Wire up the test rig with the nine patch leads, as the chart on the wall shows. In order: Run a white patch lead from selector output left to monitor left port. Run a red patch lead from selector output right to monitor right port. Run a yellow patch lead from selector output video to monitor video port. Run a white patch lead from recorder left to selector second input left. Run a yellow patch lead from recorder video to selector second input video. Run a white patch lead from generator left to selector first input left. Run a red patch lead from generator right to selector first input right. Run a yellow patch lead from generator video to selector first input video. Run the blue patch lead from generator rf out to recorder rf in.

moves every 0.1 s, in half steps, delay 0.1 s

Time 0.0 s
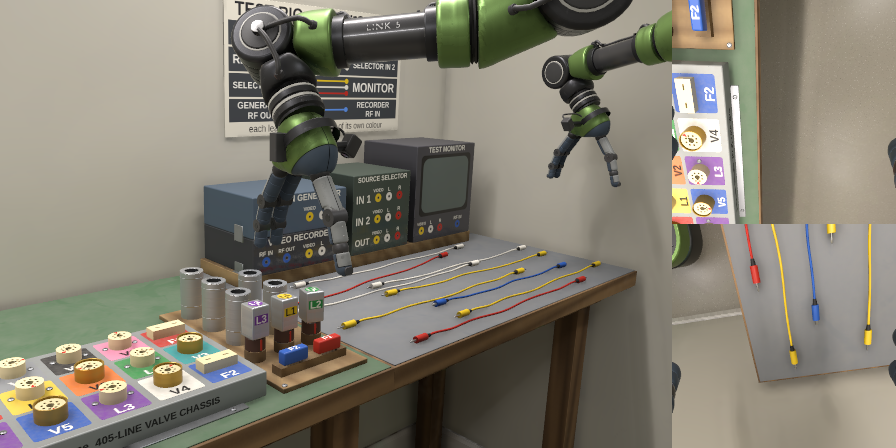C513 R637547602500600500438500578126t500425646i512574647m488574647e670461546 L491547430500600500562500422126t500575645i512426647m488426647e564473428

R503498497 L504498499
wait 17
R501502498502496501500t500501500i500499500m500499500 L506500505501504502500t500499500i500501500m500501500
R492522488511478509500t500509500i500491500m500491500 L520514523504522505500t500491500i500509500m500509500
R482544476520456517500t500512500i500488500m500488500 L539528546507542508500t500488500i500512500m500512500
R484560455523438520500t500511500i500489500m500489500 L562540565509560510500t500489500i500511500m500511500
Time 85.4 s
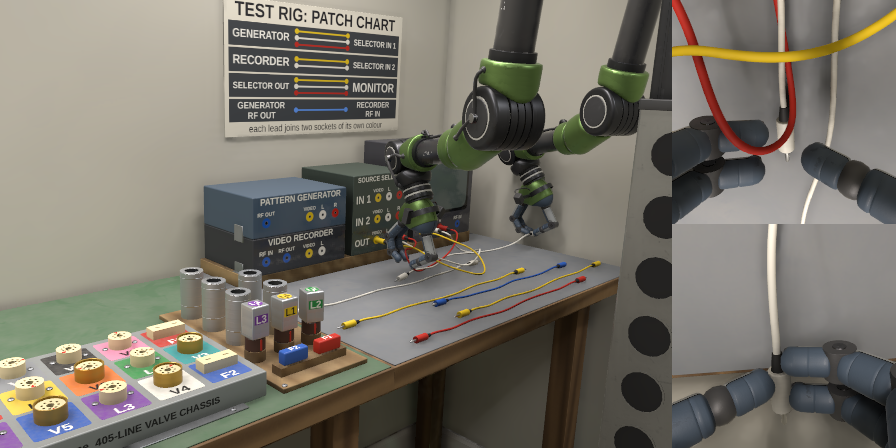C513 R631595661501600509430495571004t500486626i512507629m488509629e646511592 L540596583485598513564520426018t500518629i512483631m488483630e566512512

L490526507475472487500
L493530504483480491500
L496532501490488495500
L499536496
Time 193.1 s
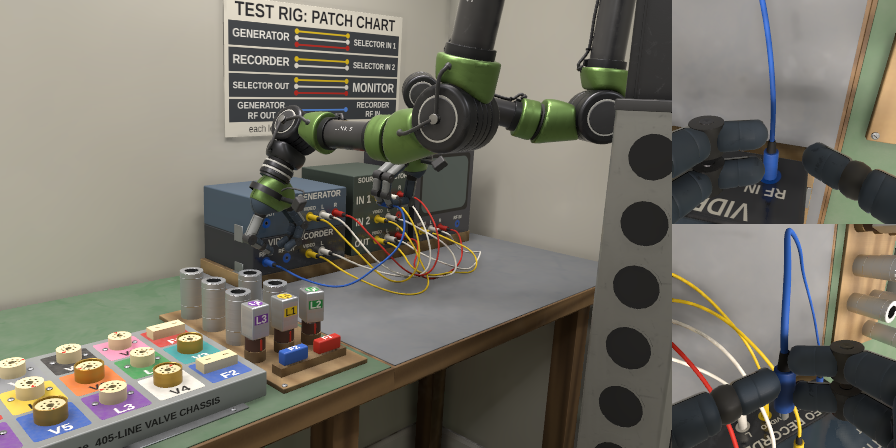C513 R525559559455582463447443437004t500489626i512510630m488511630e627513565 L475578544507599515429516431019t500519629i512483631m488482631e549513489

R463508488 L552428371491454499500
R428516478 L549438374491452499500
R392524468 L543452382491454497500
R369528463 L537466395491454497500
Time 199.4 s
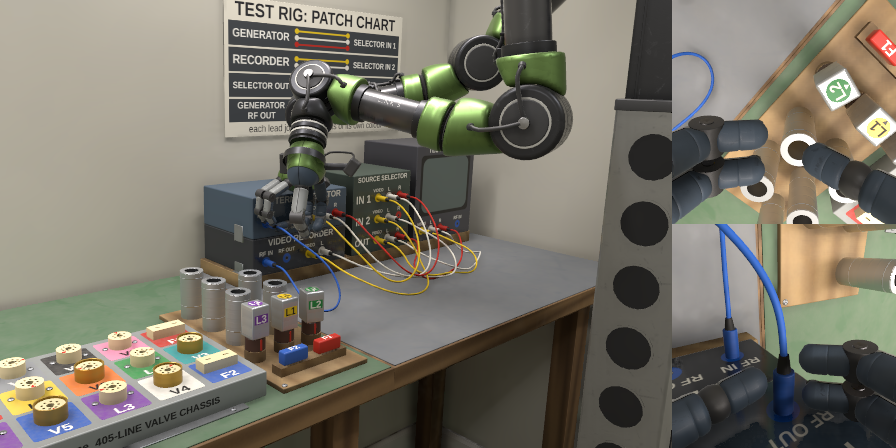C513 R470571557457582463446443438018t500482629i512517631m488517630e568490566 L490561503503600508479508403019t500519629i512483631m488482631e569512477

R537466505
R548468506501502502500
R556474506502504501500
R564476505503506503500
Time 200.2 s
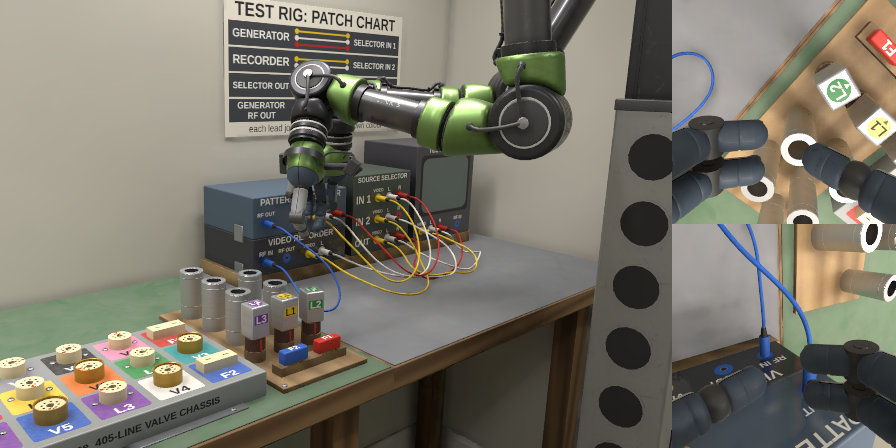C513 R491561559453582467444443439019t500482630i512517631m488518630e597507566 L490561503503600508479509403019t500519629i512483631m488482631e569512477

R665460514506516506500
R665460514506516506500
R664462515508516506500
R664462515508514506500
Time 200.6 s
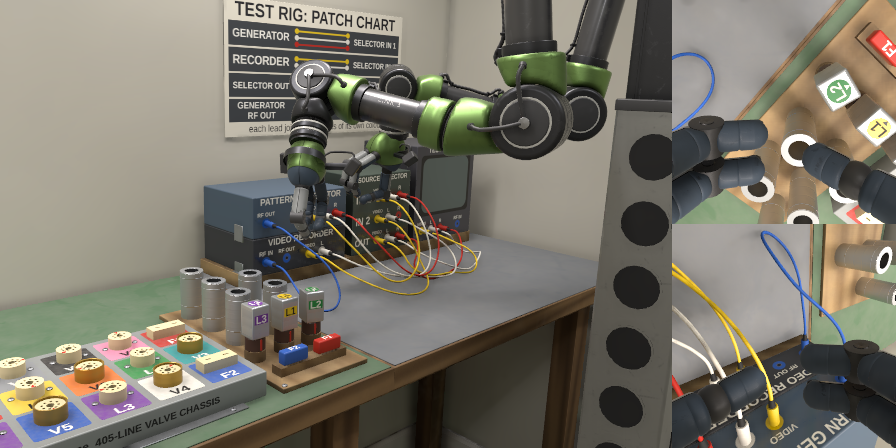C513 R514555562448581474441444442019t500482630i512517631m488518630e618512565 L490561503503600508479508403019t500519629i512483631m488482631e569512477

R664462515508514506500
R659462514506514506500
R621470511
R571482505502506501500
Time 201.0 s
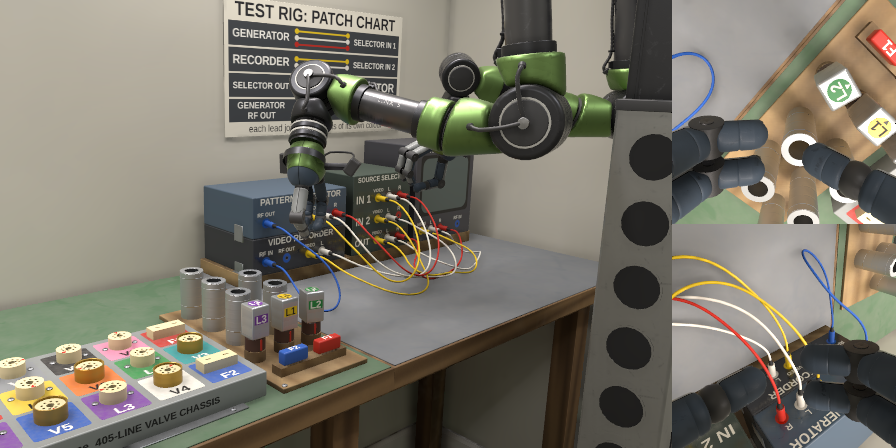C513 R544548565442580483438444445019t500482630i512517631m488518630e652510566 L490561503503600508479508403019t500519629i512483631m488482631e569512477

hold
hold
hold
R500500500
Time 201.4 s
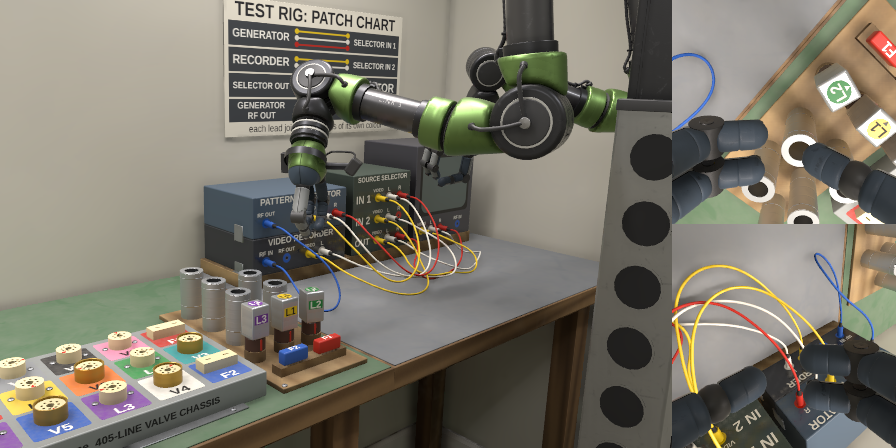C513 R550547565442580485437444446019t500482630i512517631m488518630e655510566 L490561503503600508479508403019t500519629i512483631m488482631e569512477

hold
hold
hold
hold
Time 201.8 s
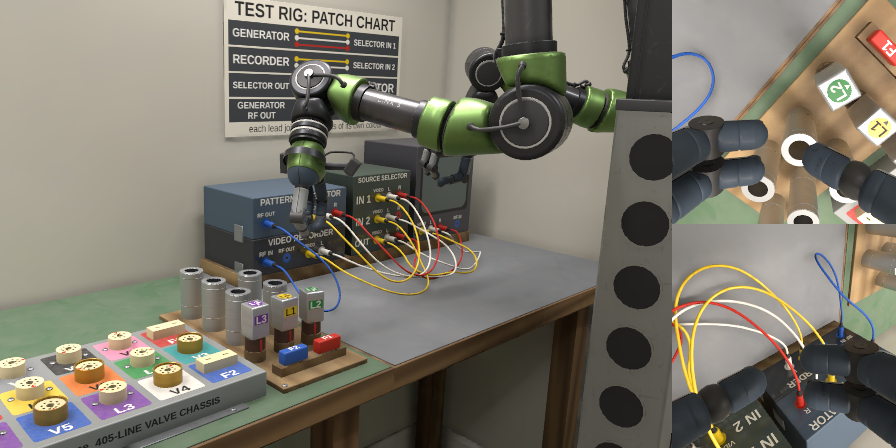C513 R550547565442580485437444446019t500482630i512517631m488518630e655510566 L490561503503600508479508403019t500519629i512483631m488482631e569512477

hold
hold
hold
hold
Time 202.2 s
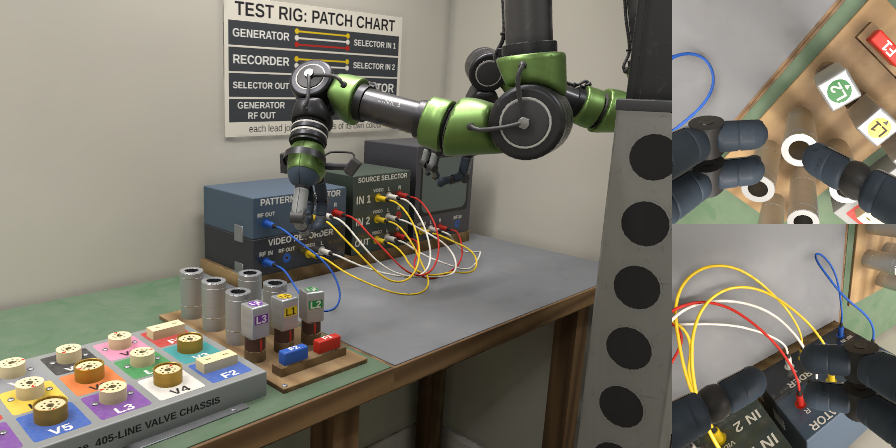C513 R549547565442580485437444446019t500482630i512517631m488518630e655510566 L490561503503600508479508403019t500519629i512483631m488482631e569512477

hold
hold
hold
hold
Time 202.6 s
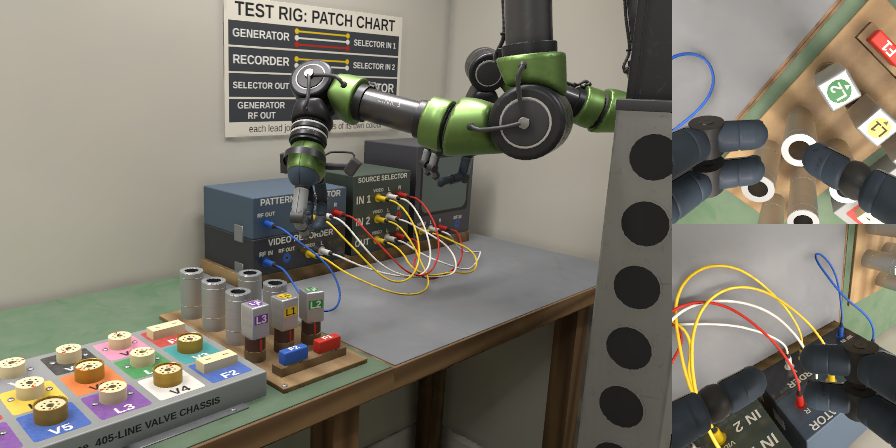C513 R549547565442580485437444446019t500482630i512517631m488518630e655510566 L490561503503600508479508403019t500519629i512483631m488482631e569512477

done
